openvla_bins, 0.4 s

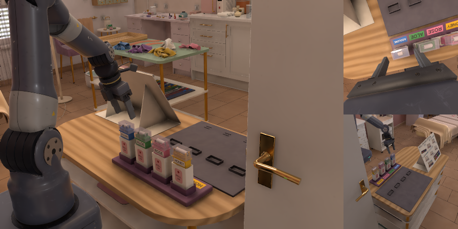R -161 -8 1201, 26 80 54, 69 24 -69, 72. Base. Camera 647, -5 -92 -38

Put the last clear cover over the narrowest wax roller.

131 122 73 97 115 159 167 128 128 128
